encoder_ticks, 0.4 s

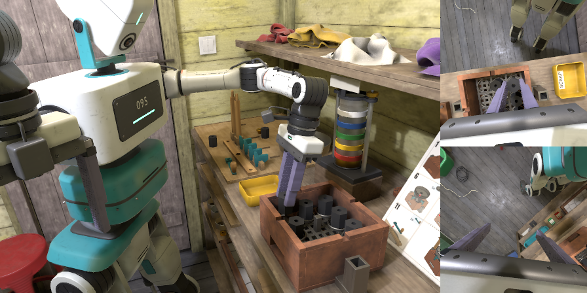R joints 42 112 -9 125 -55 108 -129, 240 -400 1137, 0 0 -100, 34 94 0, 128. L joints 92 16 -88 75 103 -93 92, 480 35 975, -18 -11 -98, -54 84 0, 33. Torso joints 375. Base. Camera 557 -632 1403, -30 87 -40, 95 30 -7
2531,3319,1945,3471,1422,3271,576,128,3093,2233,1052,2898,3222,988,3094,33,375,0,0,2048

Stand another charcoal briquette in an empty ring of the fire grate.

2530,3319,1945,3471,1422,3271,576,128,3085,2232,1049,2899,3215,995,3094,22,375,0,0,2048
